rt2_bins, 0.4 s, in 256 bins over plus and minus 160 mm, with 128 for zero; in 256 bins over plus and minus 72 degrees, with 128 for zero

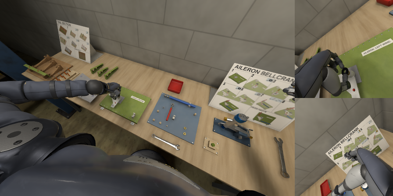R 462 -384 359, 58 69 -43, 63 -72 -29, 96, tips 15 -12 123, 21 106 124, 4 106 125, -13 107 122, -28 104 102. L 438 328 67, 0 0 -100, -100 0 0, 9, tips 18 -30 107, 18 -63 108, 6 -45 65, -10 -43 57, -21 -41 52. Base. Head 17 56. Camera 118 21 612, 54 16 -83, 29 -96 0

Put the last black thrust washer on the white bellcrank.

0 128 128 128 128 128 128 0 128 128 128 128 128 128 128 128 128 128 128 128 128 128 128 128 129 126 128 128 128 255 128 128 128 128 128 128 128 128 128 128 128 128 128 128 128 128 128 128 128 128
